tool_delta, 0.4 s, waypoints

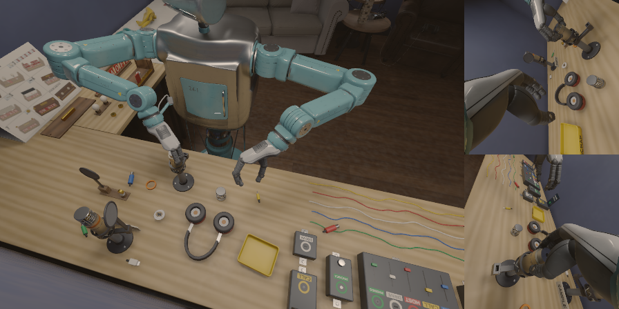R -199 634 464, 0 100 0, 60 0 -80, 32, tips 14 22 125, 21 69 125, 4 70 126. L 56 592 344, -8 92 -39, 97 17 20, 42, tips 15 -18 125, 21 -75 126, 4 -76 125. Base. Camera 823, 0 80 60, 100 0 0

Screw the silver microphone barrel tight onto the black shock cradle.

R498503500500501593485t502518495i499488497m500492498 L500499500500500500500t500500500i500500500m500500500 B500500500
